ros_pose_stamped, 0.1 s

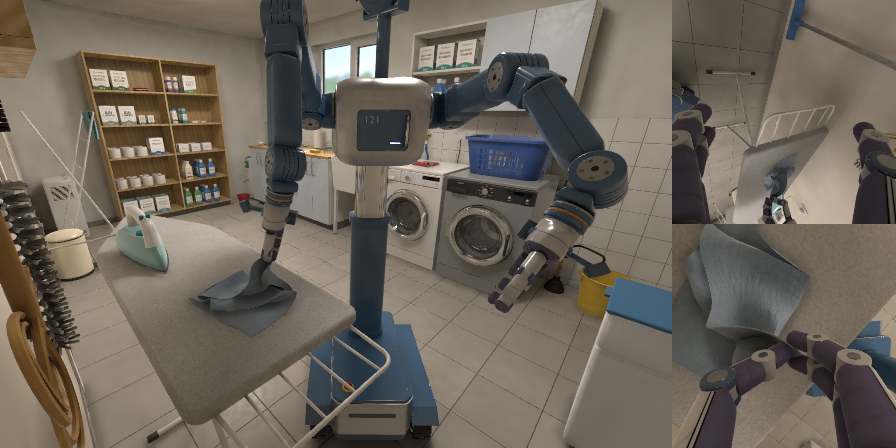R 482 -304 967, -9 -24 -97, -100 2 9, 0, tips 0 -3 142, 12 11 147, -12 11 147. L 729 128 1011, 20 -57 -79, 75 -43 50, 126, tips 0 75 145, 12 -74 147, -12 -74 147. Camera 1152 -136 1296, -94 -1 -34, -1 100 0
right_pose: {position: {x: 0.4823, y: -0.3037, z: 0.9667}, orientation: {x: 0.698, y: -0.704, z: 0.056, w: 0.119}}
right_gripper: {position: 0.0000}
right_thumb: {thumb_x: 0.0000, thumb_y: -0.0029, thumb_z: 0.1423}
right_index: {index_x: 0.0115, index_y: 0.0107, index_z: 0.1471}
right_middle: {middle_x: -0.0115, middle_y: 0.0108, middle_z: 0.1467}
left_pose: {position: {x: 0.7292, y: 0.1283, z: 1.0114}, orientation: {x: 0.845, y: 0.428, z: -0.041, w: 0.319}}
left_gripper: {position: 0.1261}
left_thumb: {thumb_x: 0.0000, thumb_y: 0.0751, thumb_z: 0.1454}
left_index: {index_x: 0.0115, index_y: -0.0741, index_z: 0.1465}
left_middle: {middle_x: -0.0115, middle_y: -0.0741, middle_z: 0.1465}

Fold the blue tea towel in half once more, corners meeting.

right_pose: {position: {x: 0.4623, y: -0.3029, z: 0.9430}, orientation: {x: 0.692, y: -0.709, z: 0.048, w: 0.123}}
right_thumb: {thumb_x: 0.0000, thumb_y: -0.0019, thumb_z: 0.1423}
right_index: {index_x: 0.0115, index_y: 0.0103, index_z: 0.1467}
right_middle: {middle_x: -0.0115, middle_y: 0.0108, middle_z: 0.1465}
left_pose: {position: {x: 0.7299, y: 0.1280, z: 1.0119}, orientation: {x: 0.844, y: 0.428, z: -0.041, w: 0.319}}
